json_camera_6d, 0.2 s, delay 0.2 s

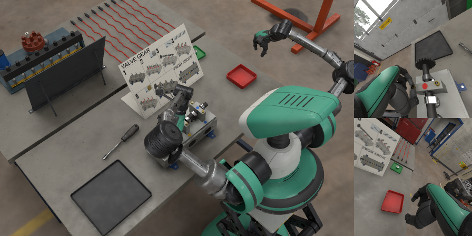R 385 -313 1678, 2 61 79, -43 -71 56, 22, tips 15 21 124, 16 72 125, 6 44 74, -10 40 66, -21 39 60. L -28 88 1507, 2 61 79, 43 -72 54, 3, tips 17 -35 106, 19 -59 107, 6 -45 62, -10 -43 56, -22 -42 51. Base. Camera 1404, -2 -61 -80
{"right": {"position": [0.385, -0.313, 1.678], "rotation": [-0.902, 0.355, -0.246, -0.431, -0.710, 0.557], "gripper": 0.022, "thumb": [0.015, 0.021, 0.124], "index": [0.016, 0.072, 0.125], "middle": [0.006, 0.044, 0.074], "ring": [-0.010, 0.040, 0.066], "little": [-0.021, 0.039, 0.060]}, "left": {"position": [-0.028, 0.088, 1.507], "rotation": [-0.905, -0.327, 0.272, 0.425, -0.723, 0.544], "gripper": 0.003, "thumb": [0.017, -0.035, 0.106], "index": [0.019, -0.059, 0.107], "middle": [0.006, -0.045, 0.062], "ring": [-0.010, -0.043, 0.056], "little": [-0.022, -0.042, 0.051]}, "base": [0.000, 0.000, 0.000]}

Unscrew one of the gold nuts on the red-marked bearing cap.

{"right": {"position": [0.385, -0.313, 1.679], "rotation": [-0.902, 0.354, -0.246, -0.431, -0.709, 0.558], "gripper": 0.022, "thumb": [0.015, 0.021, 0.124], "index": [0.016, 0.073, 0.125], "middle": [0.006, 0.044, 0.074], "ring": [-0.010, 0.040, 0.066], "little": [-0.021, 0.039, 0.060]}, "left": {"position": [-0.030, 0.088, 1.506], "rotation": [-0.624, -0.610, 0.488, 0.781, -0.506, 0.366], "gripper": 0.006, "thumb": [0.018, -0.032, 0.106], "index": [0.019, -0.061, 0.107], "middle": [0.006, -0.045, 0.064], "ring": [-0.010, -0.042, 0.058], "little": [-0.022, -0.041, 0.052]}, "base": [0.000, 0.000, 0.000]}
